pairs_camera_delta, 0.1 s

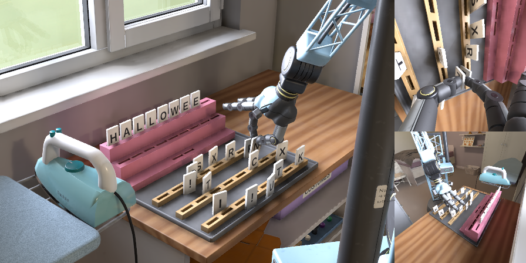R 177 16 1646, -31 66 68, -59 -70 41, 1, tips 0 -8 175, 30 127 155, 0 17 180, -30 127 155. Camera 823, 2 -90 -44

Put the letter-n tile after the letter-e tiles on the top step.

position x=-4 y=-45 z=-13 rotation rx=+0.1 ry=-0.8 rz=-0.1 grip=-1 thumb thumb_x=+0 thumb_y=+10 thumb_z=-5 index index_x=+0 index_y=+1 index_z=-1 middle middle_x=+0 middle_y=-10 middle_z=-4 ring ring_x=+0 ring_y=+1 ring_z=-1
